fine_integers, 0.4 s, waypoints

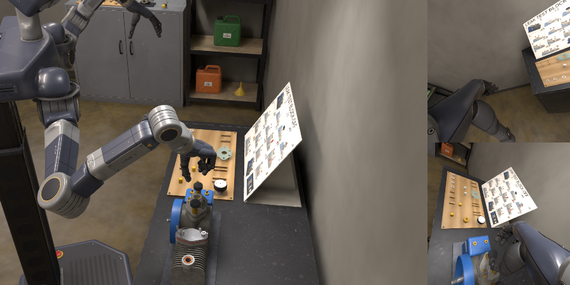R 416 -458 214, 0 -1 -100, 89 45 0, 37, tips 15 21 124, 24 74 125, 6 73 125, -10 40 66, -22 39 59. L 422 298 359, 0 0 -100, -100 0 0, 96, tips 15 12 123, 21 -106 124, 4 -106 125, -13 -107 122, -28 -104 102. Base. Camera 155 -1294 887, 29 79 -55, 95 -32 4
41573,-45770,21350,16434,26702,-137,3743,1521,2142,12430,2355,7423,12539,608,7348,12538,-1042,4008,6554,-2170,3928,5916,42232,29780,35923,22212,-22204,-49,9600,1506,1199,12309,2108,-10568,12423,399,-10621,12529,-1252,-10689,12155,-2812,-10438,10221,0,0,0

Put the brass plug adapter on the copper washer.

46556,-32009,14483,18031,25723,-80,3696,1522,2061,12415,2355,7276,12540,658,7230,12530,-941,4007,6559,-2062,3925,5920,42228,29783,35935,22215,-22210,-62,9600,1506,1197,12309,2108,-10566,12423,399,-10620,12530,-1252,-10689,12155,-2814,-10438,10222,-2,1,-1
